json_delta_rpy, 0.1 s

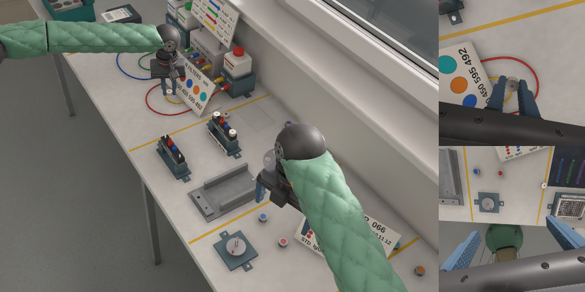R 656 -259 295, 0 0 -100, 0 -100 0, 110. L 924 368 98, 0 0 -100, -73 68 0, 21. Camera 154 -476 1072, 53 42 -74, 66 -75 4

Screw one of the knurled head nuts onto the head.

{"left": {"position": {"x": -12.6, "y": -10.9, "z": 11.6}, "rotation": {"roll": 0.1, "pitch": -0.1, "yaw": 4.5}, "grip": 0.00}}
